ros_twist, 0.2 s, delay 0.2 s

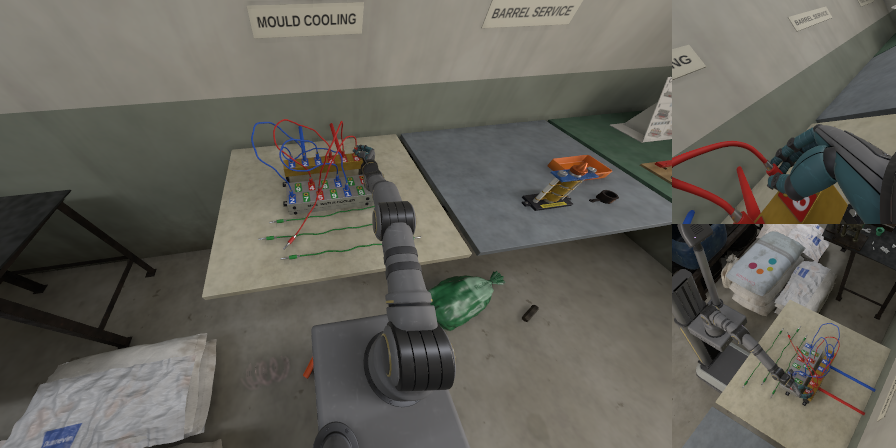R 813 -63 139, 83 54 -13, 54 -84 0, 7, tips 12 28 104, 21 48 105, 6 48 105. Base. Head -9 52. Camera 13 146 675, 62 -9 -78, -15 -99 0

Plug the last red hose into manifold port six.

twist: {linear: {x: 0.002, y: 0.001, z: 0.037}, angular: {x: 0.00, y: 0.00, z: 0.00}}
gripper: {position: 0.012}
thumb: {thumb_x: -0.002, thumb_y: -0.013, thumb_z: 0.002}
index: {index_x: 0.000, index_y: 0.007, index_z: 0.000}
middle: {middle_x: -0.002, middle_y: 0.007, middle_z: 0.001}
cmd_vel: {linear: {x: 0.000, y: 0.000}, angular: {z: 0.00}}
head: {pan: 0.00, tilt: 0.00}
